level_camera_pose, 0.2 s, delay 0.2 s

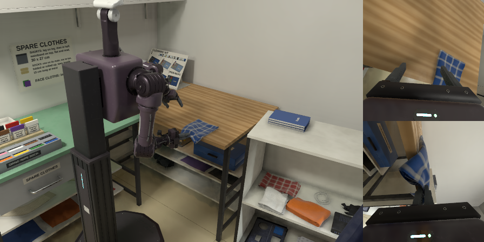R 52 854 1578, 88 3 48, 3 -100 1, 4. L -30 738 1757, 43 83 36, 87 -27 -41, 92. Base. Camera 1661, 1 43 90, 100 -2 0
R513713644588503548503400501004 L492685689543583536587473459092 B500500500

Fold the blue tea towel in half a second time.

R513714644588503548503400501004 L512688683546580540580483442095
